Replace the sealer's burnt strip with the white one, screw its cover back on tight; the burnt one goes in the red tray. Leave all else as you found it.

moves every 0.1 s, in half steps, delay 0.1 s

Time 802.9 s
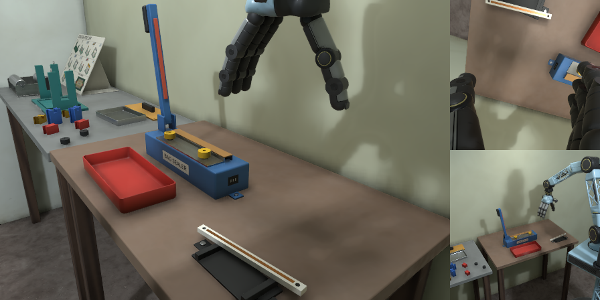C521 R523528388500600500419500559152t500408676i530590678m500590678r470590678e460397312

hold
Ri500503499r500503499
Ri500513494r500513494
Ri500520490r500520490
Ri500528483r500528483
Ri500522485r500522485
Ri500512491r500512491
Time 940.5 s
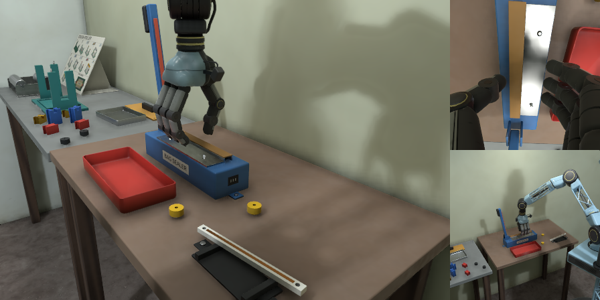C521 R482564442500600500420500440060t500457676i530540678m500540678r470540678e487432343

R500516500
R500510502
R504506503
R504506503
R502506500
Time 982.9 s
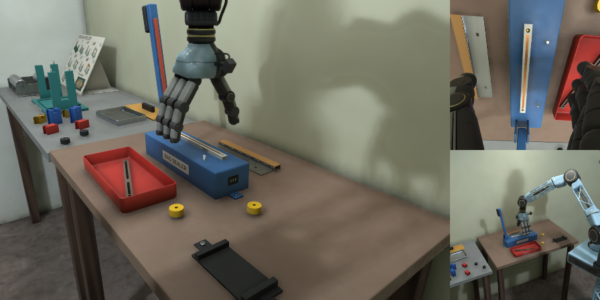C521 R488559442500600500421500439152t500410676i530588678m500587678r470588678e488432341

R551496549t500510500i500490500m500490500r500490500
R569496566t500510500i500490500m500489500r500490500e520556538
R581498574t500508500i500489500m500489500r500490500e519568546
R581506574t500507500i500489500m500489500r500489500e514572551
R571518566t500506500i500489500m500489500r500489500e508572550
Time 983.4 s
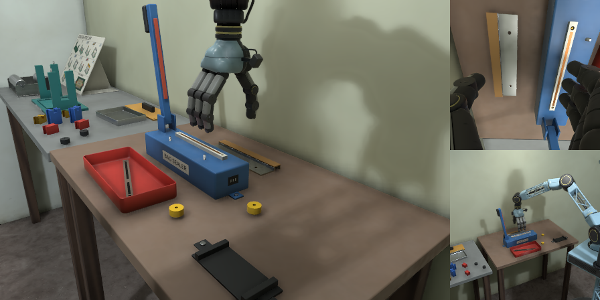C521 R504558457499600499421499439123t500423677i530572678m500570678r470572678e492443349

R549540546502502498500t500507499i500489500m500489500r500489500
R528560527t500507499i500489500m500489500r500489500
R511568510t500508499i500489500m500489500r500488500
R501562504t500509500i500489500m500488500r500488500
R500546500t500510500i500489500m500488500r500488500
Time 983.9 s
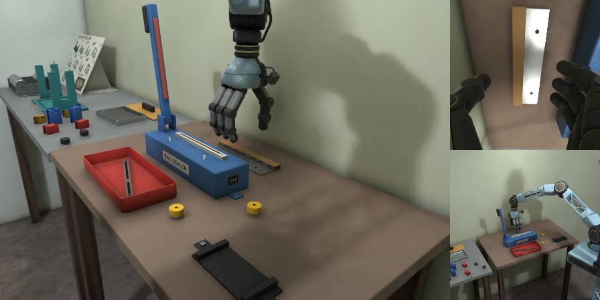C521 R513570466499600500420499440097t500433676i530555678m500553678r470555678e494459359

R500526500t500511500i500490500m500495500r500495500
Rt500511500i500495500m500496500r500495500
Rt500510500i500496500m500498500r500496500
Rt500510500
Rt500501500m500498500r500499500
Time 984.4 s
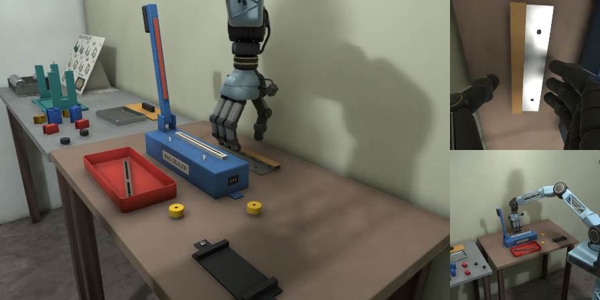C521 R513575466500600500420500440074t500447676i530545678m500545678r470545678e494462360

R500500500t500508499i500495499m500495499r500494499
Rt500502500i500500499m500499500r500499500
Ri500500499
R500504500t500502500i500502500
R500514498
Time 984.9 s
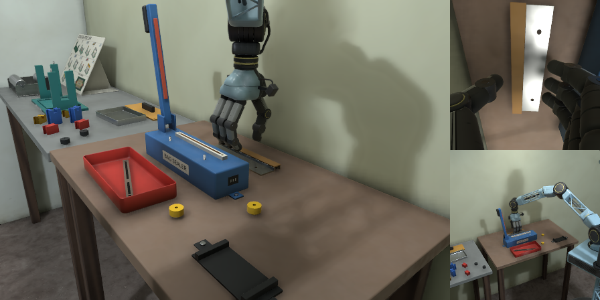C521 R513575466500600500420500440067t500452676i530543677m500542678r470542678e494462360

R500524498m500501500r500501500
R498530498500498500500
R498530498
R498528498
R500522500
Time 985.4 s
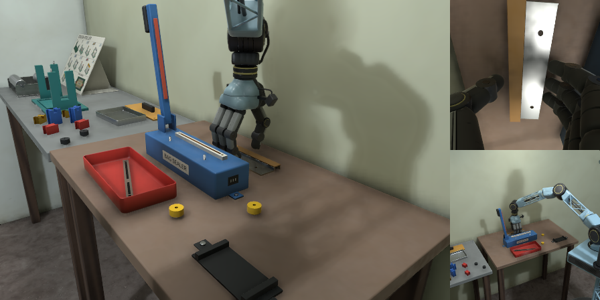C521 R512582465500600500421500439066t500454676i530543678m500543678r470543678e495464360

R500516500
R500510500
hold
Rt500502500i500499500m500498500
Rt500505500i500500501m500499500
Rt500508500m500500501
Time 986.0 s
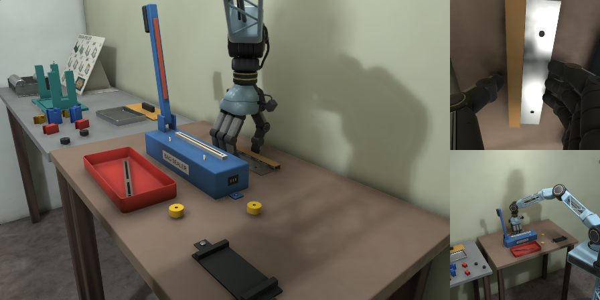C521 R512584465500600500421500439066t500454676i530543678m500543678r470543678e495466361

Rt500511500m500500501
Rt500512500m500501500
Rt500501500i500499500m500499500r500499500
Rt500503498i500496499m500496499r500496499
Rt500507498i500494499m500493499r500494499
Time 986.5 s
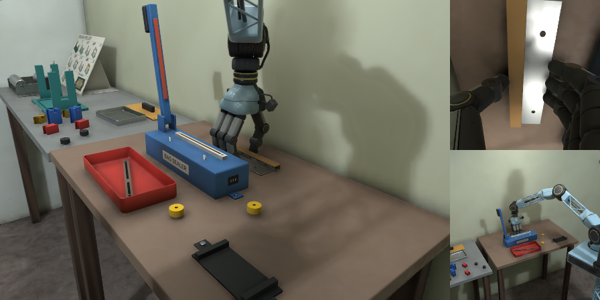C521 R513584465500600500421500439059t500462676i530544678m500544678r470544678e495466361

Rt500510497i500493499m500493499r500494499
Rm500493500r500494500
Rt500510498i500494500m500494500r500495500
Rm500494500r500494500
Rt500510498m500494499
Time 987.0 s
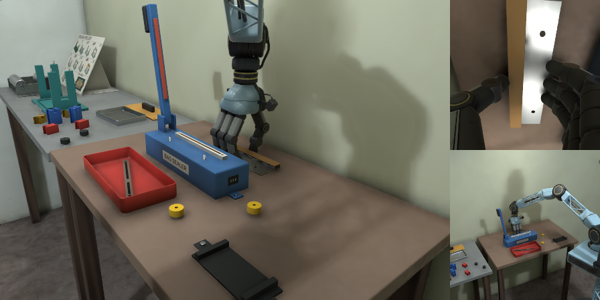C521 R513584465499600500421499439054t500463675i530540678m500540678r470540678e495466361

hold
R500502500
R500496500
R500484500
R500470500i500494499r500494499
R500452500
R500438500
R500426498e496466485
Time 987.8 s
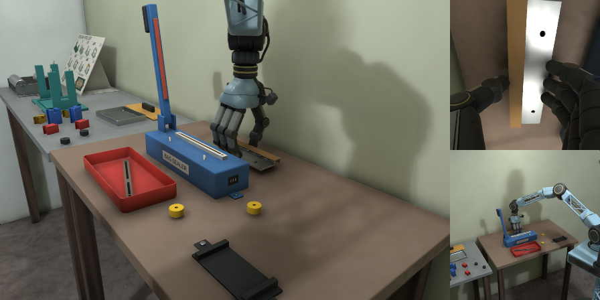C521 R512579465500600500421500439054t500463675i530540678m500540678r470540678e494463360

R498424498
R489432490
R469446479
R451464464
R441480452
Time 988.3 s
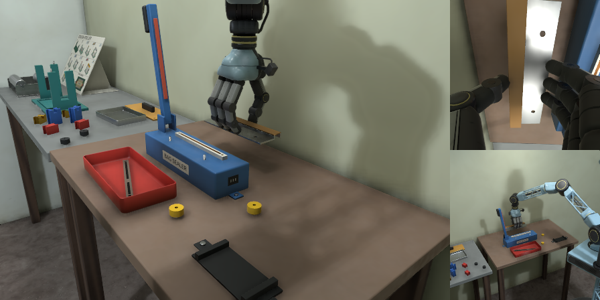C521 R511564464500600500421500439054t500463675i530540678m500540678r470540678e493453355

R437494450
R433498449
R437502452e491460470
R444504455e492466474
R459510467e496482485
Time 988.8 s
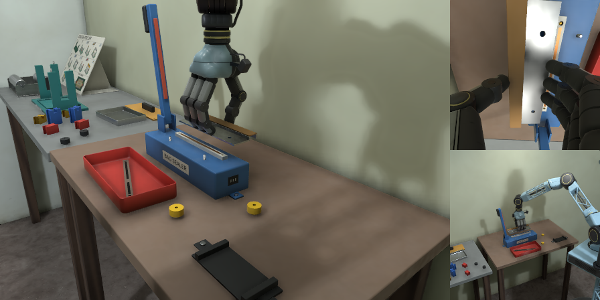C521 R494560451500600501421501439054t500463675i530540678m500540678r470540678e490439347

R478514484
R495514495
R502508500
hold
hold
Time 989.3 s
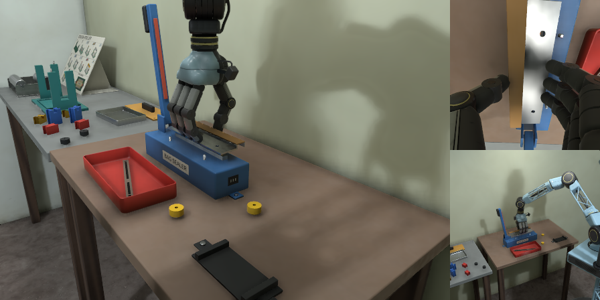C521 R489563447500600500421500439054t500463675i530540678m500540678r470540678e489437345

hold
hold
R493500495
R485500490498500500500
R478500484498500502500
R476500484
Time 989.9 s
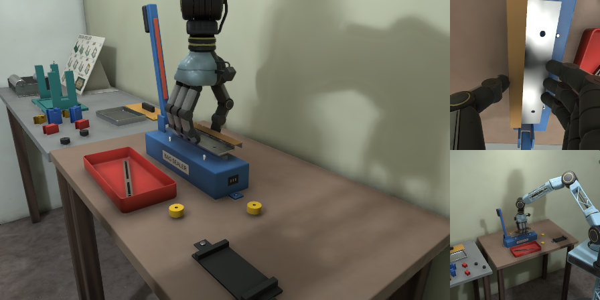C521 R487563446500600499421499439054t500463675i530540678m500540678r470540678e489436345

R476502484498500502500
R480502487498500502500
R487506492
R496508497
R500510500
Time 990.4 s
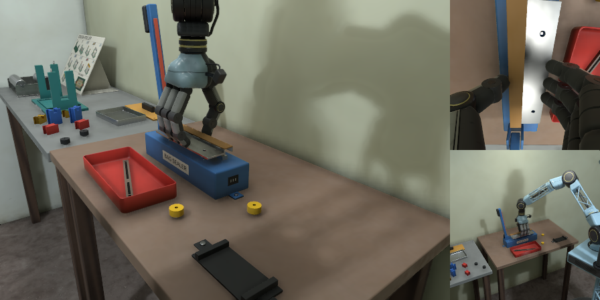C521 R483564442498600498421498439054t500463675i530540678m500540678r470540678e488434344

R498510500
R500510500
R500510500
R500510500
R498510500
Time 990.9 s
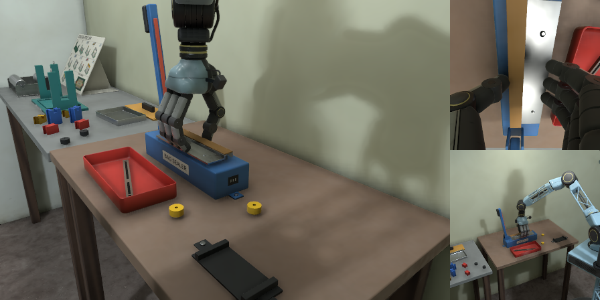C521 R483568442498600498421497439054t500463675i530540678m500540678r470540678e488436345

hold
R500502500
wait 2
Rt500505499i500497499m500497499r500497499
R500500500t500501500i500500501m500501500r500500501
Rt500499500i500501500r500501500
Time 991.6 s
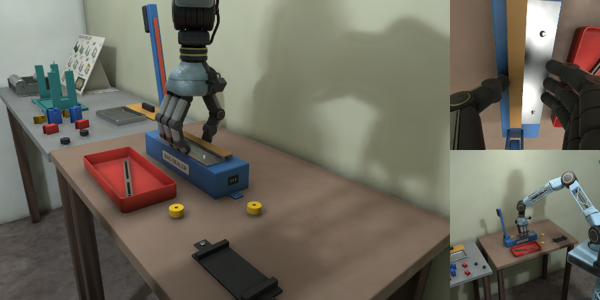C521 R483569442498600498421497439054t500463675i530540678m500540678r470540678e489437346

Rt500499500i500501500m500501500r500501500
Rt500499500i500501500m500501500r500501500
Rt500498500i500502500m500502500r500502500
Rt500494500i500506500m500505500r500506500
R500498500t500491500i500508500m500506500r500509500
R498488500502500498500t500492500i500506499m500504500
R498474500505500497500i500502500m500501500r500502500
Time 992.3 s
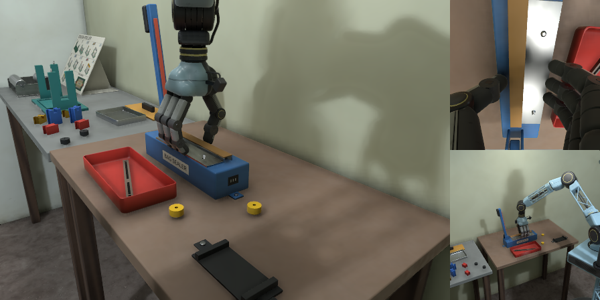C521 R483568442498600498421497439064t500458675i530546678m500545678r470546678e489437346

R498456498t500497500i500499500r500498500
R500446498i500498500
R502456498
R502474500
R500490500
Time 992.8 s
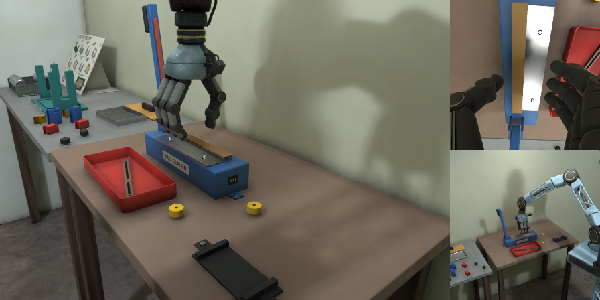C521 R483559442500600500421500439070t500453675i530547678m500546678r470547678e486430342

hold
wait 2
Rt500499500
Rt500492503i500510501m500506502r500511501
Rt500478505i500532501m500521504r500531501
Rt500465503i500553495m500535502r500552494
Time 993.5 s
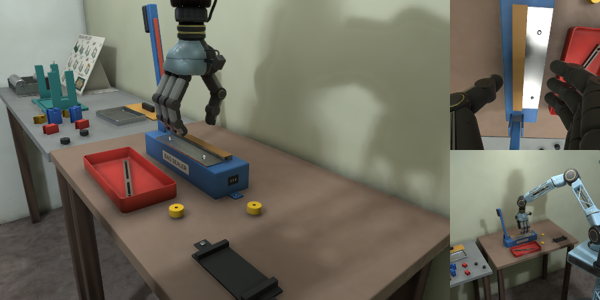C521 R483557442500600500421500439073t500451676i530548678m500547678r470549679e486430341

Rt500463498i500558485m500536498r500557484
Rt500475496i500542482m500525496r500543482
Rt500485496m500512497r500522487
Ri500515489r500512492
Rt500496499r500509493
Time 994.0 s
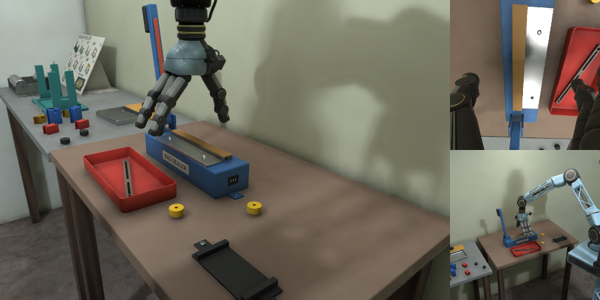C521 R483557442500600500421500439152t500411677i530615664m500589678r470616664e486430341

R500500498t500501500m500499500
R506500491500502498500t500505500m500495500
R513500480500506498500t500509500m500492500
R526498462500512500500t500510500m500490500
R540498441500520500500t500510499m500490499e513482454
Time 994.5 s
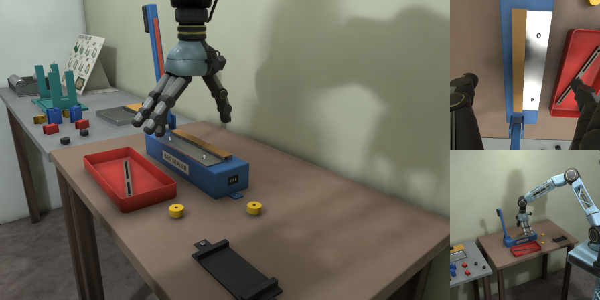C521 R484557441500600500420500440149t500413676i530624657m500585679r470624658e485429340

R553500421500526500500t500509499m500490499e514474439
R561500410500528500500t500507499m500490499e508470434
R566498405500530502500t500506500m500489500
R566500403500530502500t500506500m500489500
R568500401498530500500t500507500m500489500
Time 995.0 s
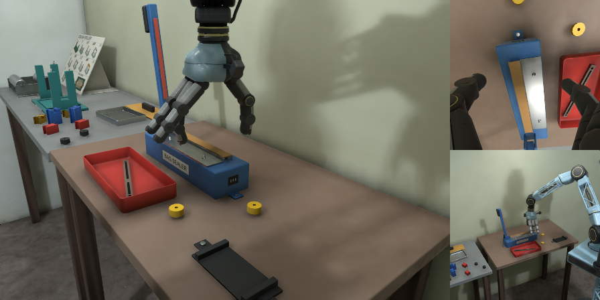C521 R495557424500600500410501456122t500425676i530624657m500570678r470624658e488422326

R566500405498530500500t500508500m500489500
R560508412500528500500t500508500m500489500
R553524423500524500500t500509500m500488500
R537544447498516500500t500509500m500488500
R519562473498508500500t500509500m500488500
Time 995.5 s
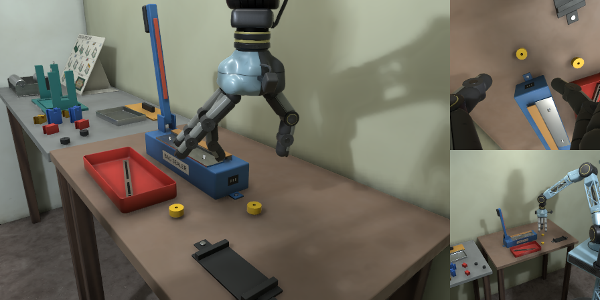C521 R513559399500600501401500483093t500435676i530625657m500552678r470624658e488417311

R507568491500504500500t500509500m500488500
R503562496t500509500m500488500
R500542500t500509500m500490500
R498524502t500510500m500495500
Rt500511500m500496500
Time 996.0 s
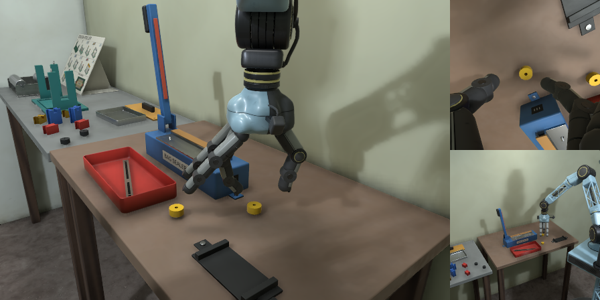C521 R516573395500600500401500488066t500446676i530625657m500536678r470624658e493423314

R500502498t500512500
Rt500512499
R500500500t500501500m500498500r500501499
Rt500504499i500497502m500492498r500499500
Rt500502500i500501500m500501500r500501499
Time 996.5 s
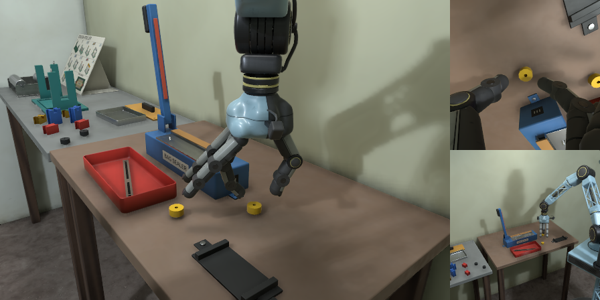C521 R515575395500600500401500487046t500462676i530625657m500530678r470624658e494424315

Rt500505500m500502501
R500504500t500505500m500504501
R500514502t500502500i500500501m500497500r500503497
R499526504t500505498i500495504m500490497r500499501
R499532504t500501500i500500501m500501500r500503497
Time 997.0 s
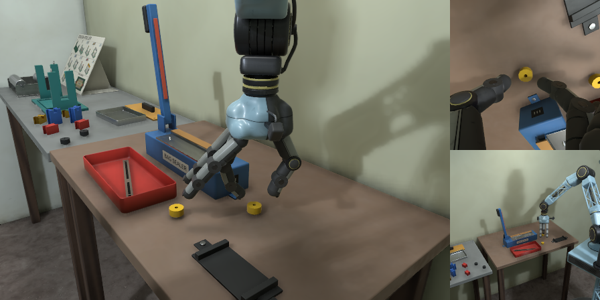C521 R515576395500600500401500487041t500466676i530625657m500530678r470622659e494424316

R497530504i500501499
R498522502
R500512500r500504496
hold
hold
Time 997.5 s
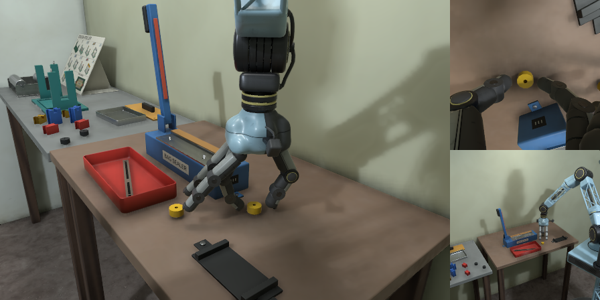C521 R515582396500600500401500487040t500467676i530624657m500530678r470622659e496428319

R500500500t500501500m500499500r500503497
Rt500505500m500495500
Rt500508500m500492500r500503497
Rt500511500m500490500
Rt500502500i500500501m500496499r500503497
Rt500500501i500501500m500499500
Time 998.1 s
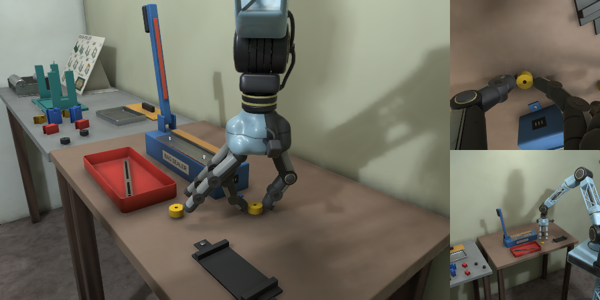C521 R515583396500600500401500487025t500474676i530624657m500523678r470621660e496428319

Rt500502500i500499501m500496499
Rt500507498i500496503m500490497r500501499
Rt500511496i500493506m500484494r500497503
Ri500492506r500494505
Rt500511496i500492506m500485495r500493506
